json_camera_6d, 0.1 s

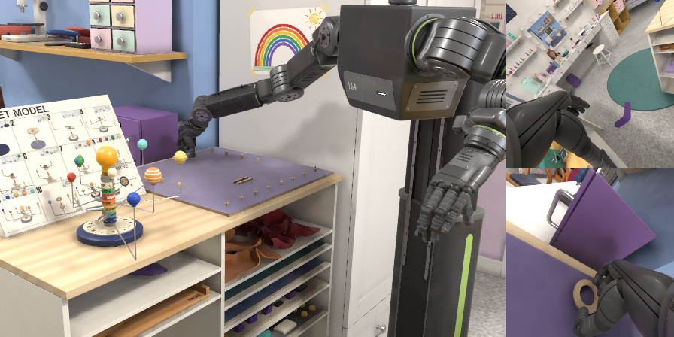R -225 -39 1995, -2 96 27, -57 -23 79, 27, tips 13 13 91, 13 68 91, 5 37 58, -8 35 51, -18 33 47. L 282 83 863, -2 96 27, 84 -13 52, 81, tips 13 10 103, 18 -89 104, 3 -90 105, -11 -90 102, -24 -88 86. Base. Camera 525, 2 -96 -27
{"right": {"position": [-0.225, -0.039, 1.995], "rotation": [-0.823, 0.138, -0.551, -0.568, -0.232, 0.790], "gripper": 0.027, "thumb": [0.013, 0.013, 0.091], "index": [0.013, 0.068, 0.091], "middle": [0.005, 0.037, 0.058], "ring": [-0.008, 0.035, 0.051], "little": [-0.018, 0.033, 0.047]}, "left": {"position": [0.282, 0.083, 0.863], "rotation": [-0.538, -0.236, 0.810, 0.843, -0.126, 0.523], "gripper": 0.081, "thumb": [0.013, 0.010, 0.103], "index": [0.018, -0.089, 0.104], "middle": [0.003, -0.090, 0.105], "ring": [-0.011, -0.090, 0.102], "little": [-0.024, -0.088, 0.086]}, "base": [0.000, 0.000, 0.000]}

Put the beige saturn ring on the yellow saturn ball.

{"right": {"position": [-0.227, -0.049, 1.962], "rotation": [-0.752, 0.165, -0.638, -0.658, -0.214, 0.722], "gripper": 0.012, "thumb": [0.013, 0.019, 0.090], "index": [0.014, 0.060, 0.089], "middle": [0.005, 0.037, 0.057], "ring": [-0.008, 0.035, 0.050], "little": [-0.018, 0.034, 0.046]}, "left": {"position": [0.282, 0.083, 0.862], "rotation": [-0.537, -0.237, 0.809, 0.843, -0.127, 0.523], "gripper": 0.081, "thumb": [0.013, 0.010, 0.103], "index": [0.018, -0.089, 0.104], "middle": [0.003, -0.090, 0.105], "ring": [-0.011, -0.090, 0.102], "little": [-0.024, -0.088, 0.086]}, "base": [0.000, 0.000, 0.000]}
